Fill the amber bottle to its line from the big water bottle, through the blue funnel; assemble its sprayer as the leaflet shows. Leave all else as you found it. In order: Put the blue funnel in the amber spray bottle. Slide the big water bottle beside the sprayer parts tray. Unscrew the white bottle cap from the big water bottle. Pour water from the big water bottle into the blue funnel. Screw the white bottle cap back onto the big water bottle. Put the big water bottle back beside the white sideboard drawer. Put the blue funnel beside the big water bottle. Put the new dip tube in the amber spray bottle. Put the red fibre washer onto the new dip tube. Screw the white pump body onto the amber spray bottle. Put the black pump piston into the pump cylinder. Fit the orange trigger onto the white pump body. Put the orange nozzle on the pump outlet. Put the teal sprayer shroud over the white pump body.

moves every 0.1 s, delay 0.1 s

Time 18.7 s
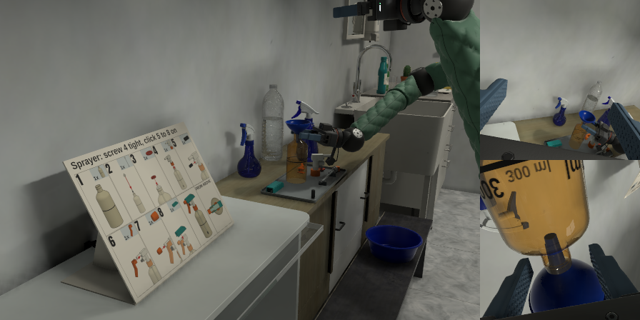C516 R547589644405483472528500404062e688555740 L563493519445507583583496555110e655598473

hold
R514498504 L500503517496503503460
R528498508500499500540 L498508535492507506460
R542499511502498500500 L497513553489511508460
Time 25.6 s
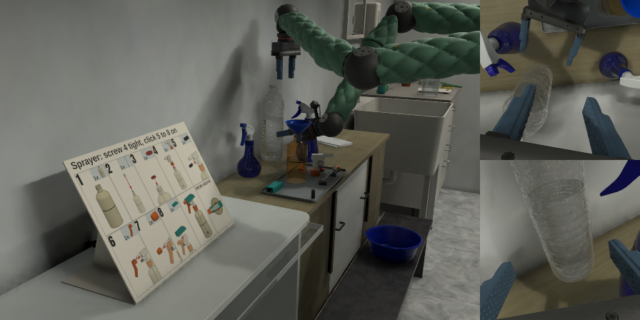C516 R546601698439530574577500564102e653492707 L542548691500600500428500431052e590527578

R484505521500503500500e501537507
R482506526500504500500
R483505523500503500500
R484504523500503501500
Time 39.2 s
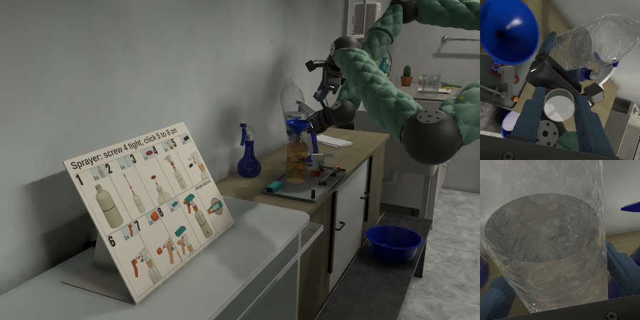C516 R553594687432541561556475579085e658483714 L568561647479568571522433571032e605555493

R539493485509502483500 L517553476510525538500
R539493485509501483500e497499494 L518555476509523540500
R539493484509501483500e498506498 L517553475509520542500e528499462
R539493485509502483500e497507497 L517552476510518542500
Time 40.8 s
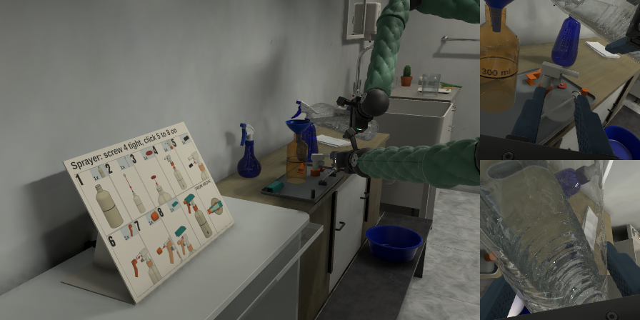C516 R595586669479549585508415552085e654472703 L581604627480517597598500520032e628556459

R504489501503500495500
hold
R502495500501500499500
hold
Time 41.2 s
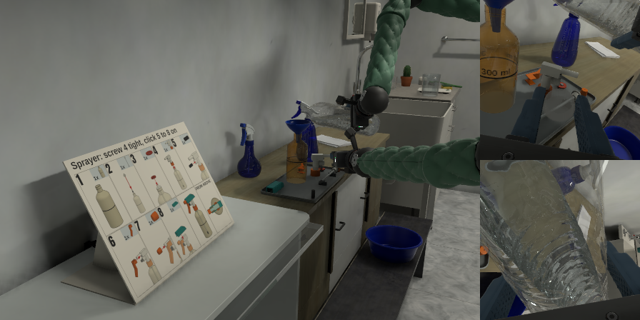C516 R596584670482548586504413550085e654470702 L581604627480517597598500520032e628556459

hold
R502497500
R502497500501500500500
hold
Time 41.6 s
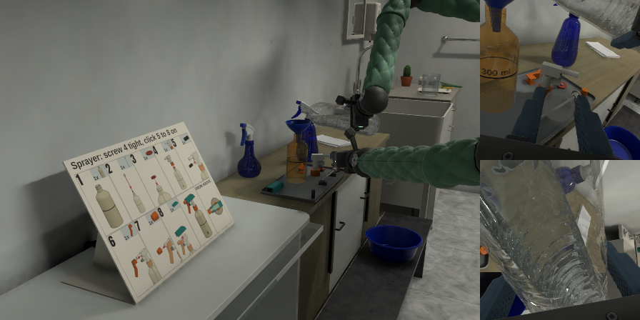C516 R596584670482548586504413550085e654470702 L581604627480517597598500520032e628556459

R502496500
hold
hold
hold
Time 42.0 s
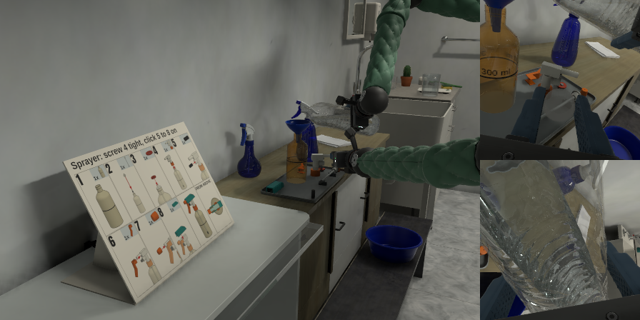C516 R596584670482548586504413549085e654470702 L581604627480517597598500520032e628556459

hold
hold
hold
hold
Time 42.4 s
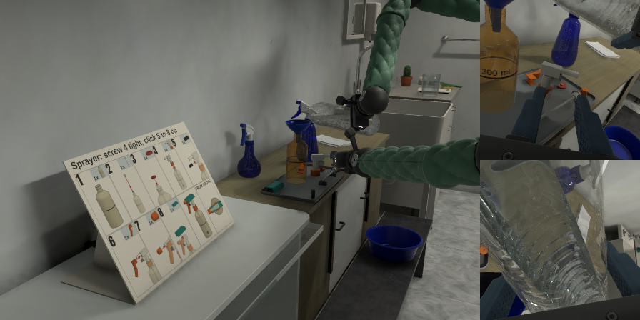C516 R596584670482548586504413549085e654470702 L581604627480517597598500520032e628556459

R502494499501500498500
R502491498502500496500
R502490498503500495500
R503490500503500496500
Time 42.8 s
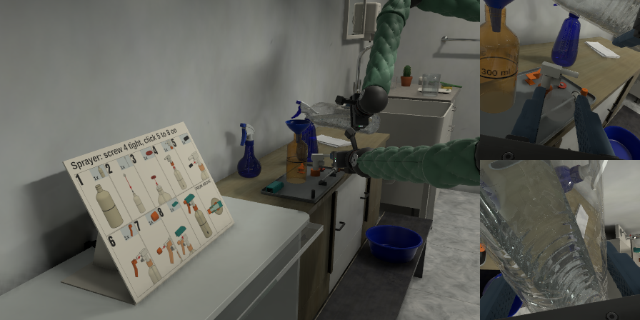C516 R596582669484547587500412548085e654470701 L581604627480517597598500520032e628556459

R503490501502500496500
R503490501502500496500
R502491500502500497500 L503498501
R502492500502500498500
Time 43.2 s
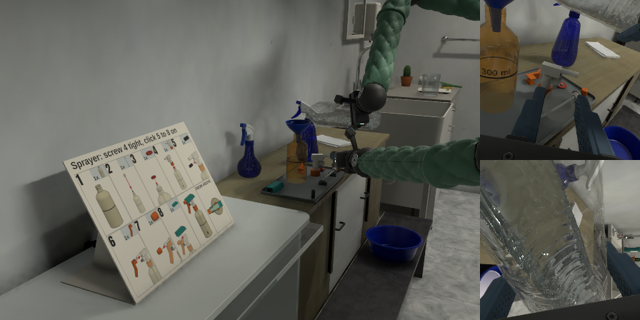C516 R597580670487546588495411545085e654468700 L581604627480517597598500520032e628556459

R502492500501500498500
R502492500501500498500
R502493500501500498500
R502493500
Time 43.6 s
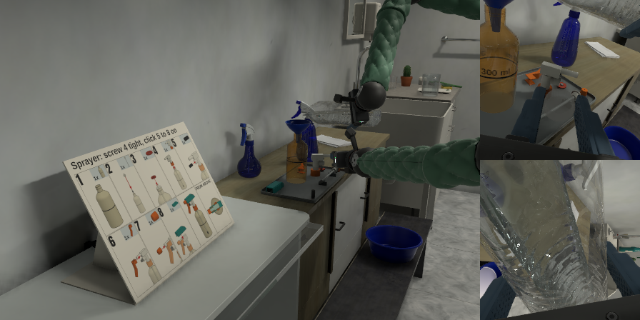C516 R597578670488545589491411544085e654467699 L581604627480517597598500520032e628556459

R502494500501500500500
R502495499501500500500
R502497499
hold
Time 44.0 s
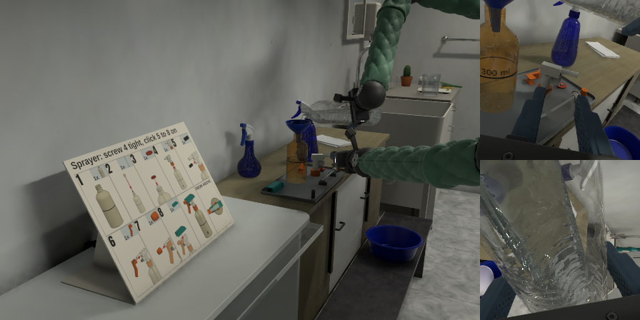C516 R597578670489544589490410544085e654466699 L581604627480517597598500520032e628556459

hold
hold
R502496500
R502495499
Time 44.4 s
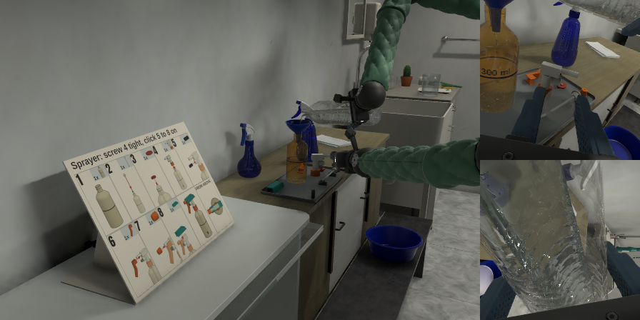C516 R597578670489544589490410544085e654467699 L581604627480517597598500520032e628556459

hold
hold
hold
R501497500
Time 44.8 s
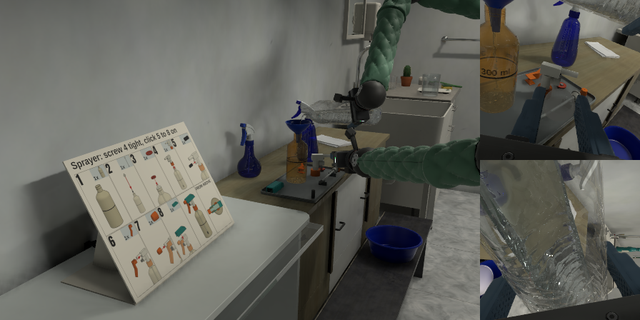C516 R597577669489544589490410544085e654466699 L581604627480517597598500520032e628556459

hold
hold
hold
R502496500
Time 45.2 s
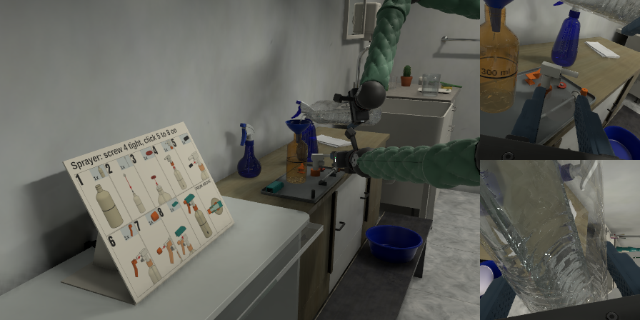C516 R597577669489544589490411544085e654466699 L581604627480517597598500520032e628556459

hold
R502496500
hold
R502496500
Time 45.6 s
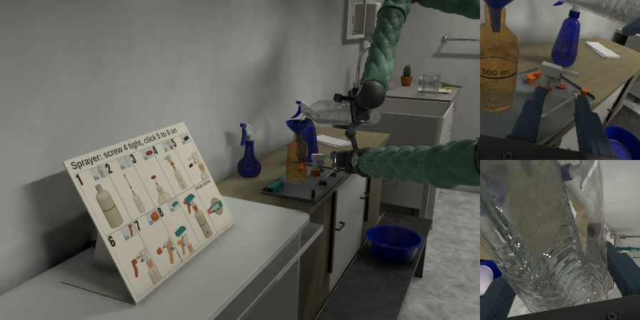C516 R597577670489544589490410544085e654466699 L581604627480517597598500520032e628556459

R502495500501500500500
hold
hold
R501496499500500500500
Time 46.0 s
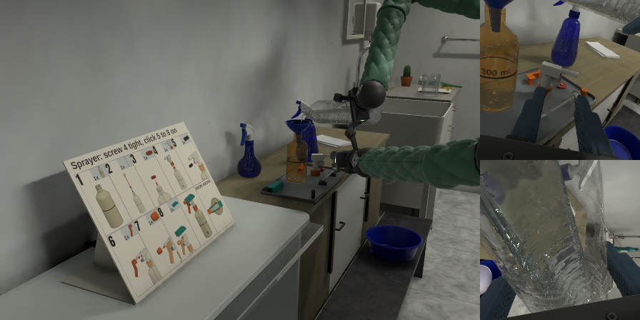C516 R597577670489544589490410543085e654466699 L581604627480517597598500520032e628556459

hold
R502496500
hold
hold
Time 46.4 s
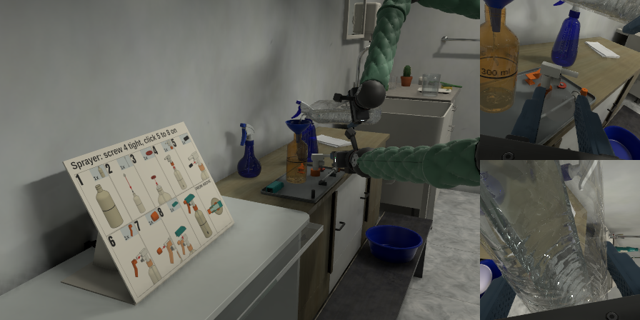C516 R597577670489544589490410543085e654466699 L581604627480517597598500520032e628556459

hold
hold
hold
hold
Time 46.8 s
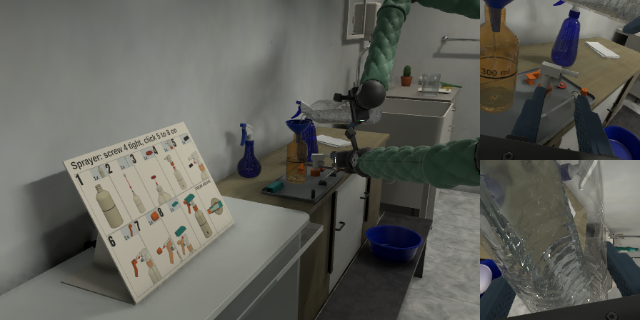C516 R597577670489544589490410543085e654466699 L581604627480517597598500520032e628556459

hold
hold
hold
hold
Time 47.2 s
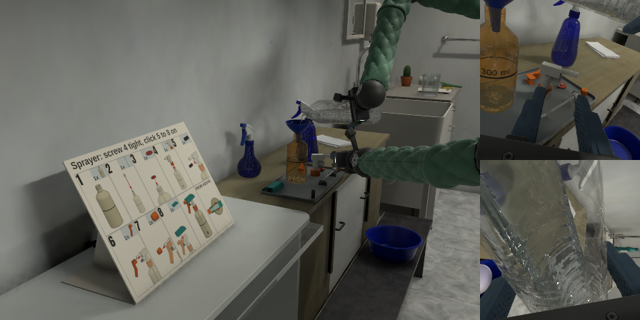C516 R597577670489544589490410543085e654466699 L581604627480517597598500520032e628556459

hold
hold
hold
hold
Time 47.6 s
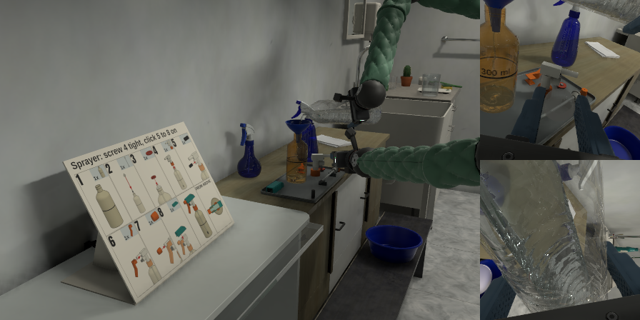C516 R597577670489544589490410543085e654466699 L581604627480517597598500520032e628556459

hold
hold
hold
hold
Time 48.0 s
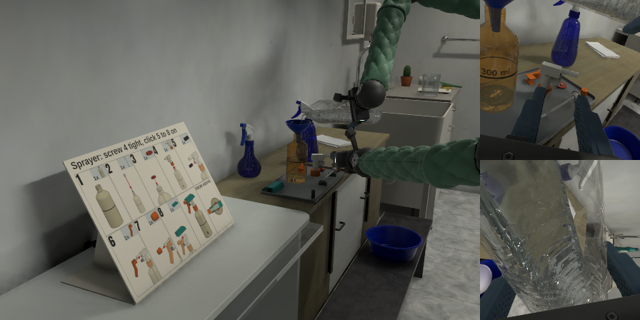C516 R597577670489544589490410543085e654466699 L581604627480517597598500520032e628556459

hold
hold
hold
hold
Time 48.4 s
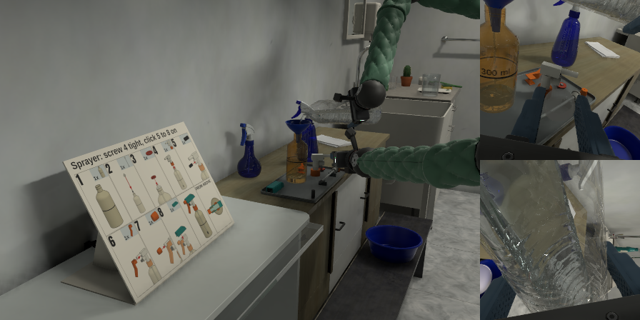C516 R597577670489544589490410543085e654466699 L581604627480517597598500520032e628556459

hold
hold
hold
R501496500
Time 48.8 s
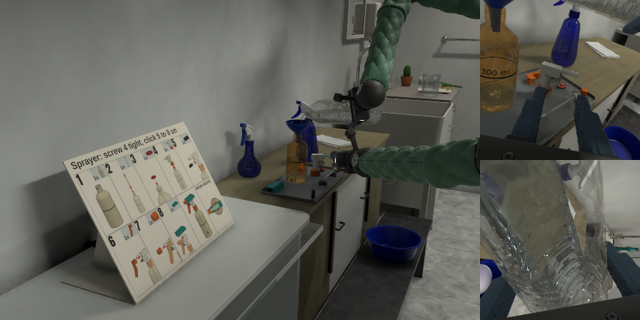C516 R597577670489544589490410543085e654466699 L581604627480517597598500520032e628556459

R501496500501500500500
R502496500
R502496500500500500500
R502496500
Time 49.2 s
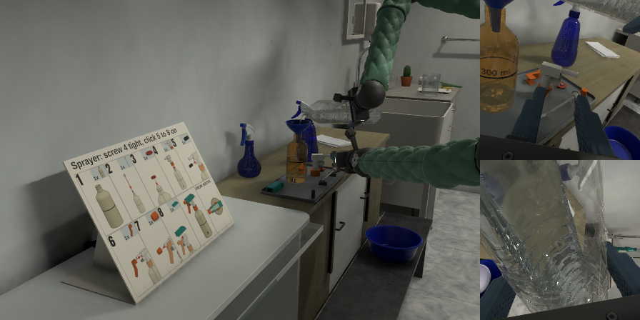C516 R597576670489544589489410543085e654466699 L581604627480517597598500520032e628556459

hold
hold
hold
hold
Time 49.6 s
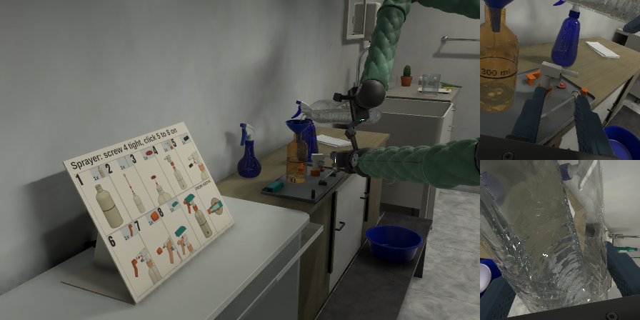C516 R597576670489544589489410543085e654466699 L581604627480517597598500520032e628556459

hold
hold
R502496500
R502496500501500500500
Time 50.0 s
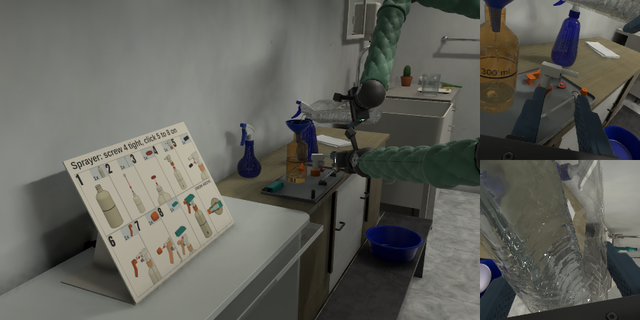C516 R597576670489544589489410543085e655466699 L581604627480517597598500520032e628556459

hold
R501496499
R501495499500500500500
hold
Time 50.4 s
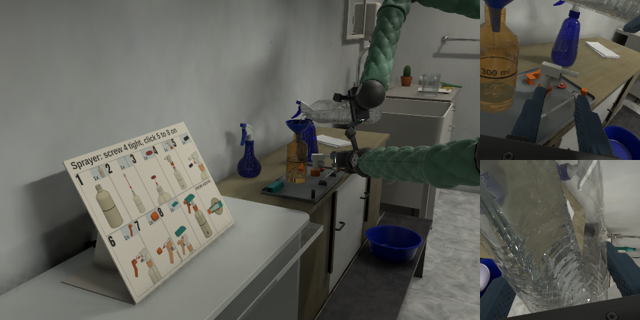C516 R597576669490544589488410543085e654466698 L581604627480517597598500520032e628556459

hold
hold
hold
hold
